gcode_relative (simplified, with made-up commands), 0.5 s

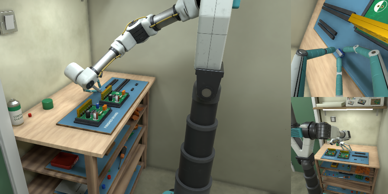R 600 -308 24, 0 -79 -61, -1 61 -79, 23, tips 0 -19 200, 16 8 200, -16 8 199. Base. Camera 17 828 567, 23 -88 -42, -96 -27 3

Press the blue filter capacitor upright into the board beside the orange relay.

G91 G1 X0.0 Y-0.3 Z-0.3 A0.0 B0.0 C0.0 S0.0
M100 (thumb) 0.0 5.4 -0.1
M100 (index) -11.3 -6.5 -3.8
M100 (middle) 11.6 -6.6 -3.6
